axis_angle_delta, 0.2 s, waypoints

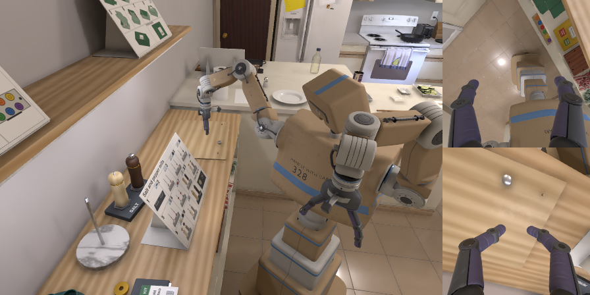R 12 -697 128, 0 1 -100, 57 82 1, 36, tips 0 -26 146, 0 26 146. L 377 157 342, 0 0 -100, 0 -100 0, 126, tips 0 75 146, 0 -74 147. Base. Camera 912 268 902, -60 -57 -56, -69 73 1

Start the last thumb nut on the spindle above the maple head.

right position: -4.6 1.1 -2.9; rotation: -0.01 0.01 1.00 19.4; gripper: 3.6; index: 0.0 0.0 0.0
left position: 0.0 0.0 0.0; rotation: 0.72 -0.66 -0.23 0.1
base: 0.0 0.0 0.0
